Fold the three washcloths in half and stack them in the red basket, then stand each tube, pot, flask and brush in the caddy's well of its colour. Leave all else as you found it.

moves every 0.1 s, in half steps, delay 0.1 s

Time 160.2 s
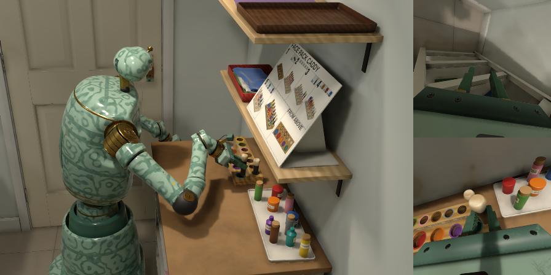C529 R550758663583555509511500401021e491753592 L480822774556582509581443514035e386758799

R512498574502500500500
R525500559
R535500543
R539502527
R536502515
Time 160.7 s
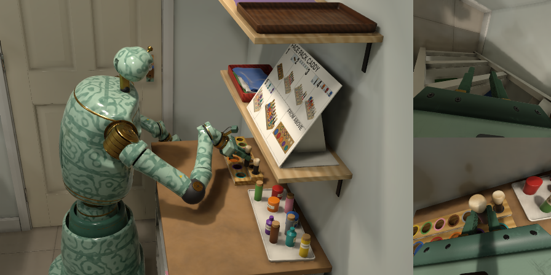C529 R557758677583555509510500401021e497752606 L480822774556582509581443514035e386758799

R530502507
R522502502
R512500500
hold
hold
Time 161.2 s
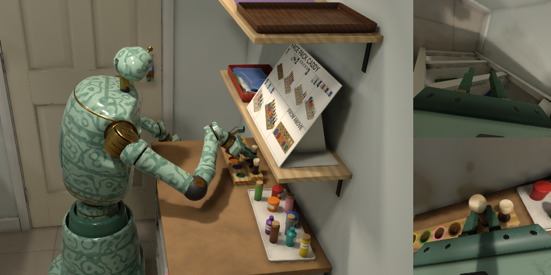C529 R562759679583555509511501401021e498750607 L480822774556582509581443514035e386758799

hold
R500502498
R500504496
R500506496
R498506500
R498508500
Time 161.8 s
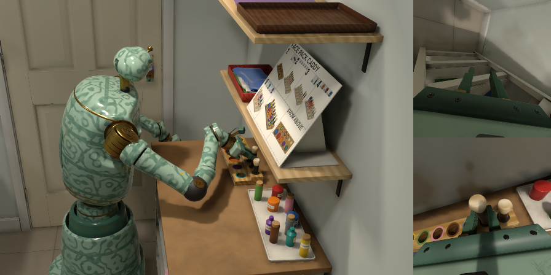C529 R562760678583555509511501401021e497751606 L480822774556582509581443513035e386758799

R498510500
R500508500
R500506500
hold
hold
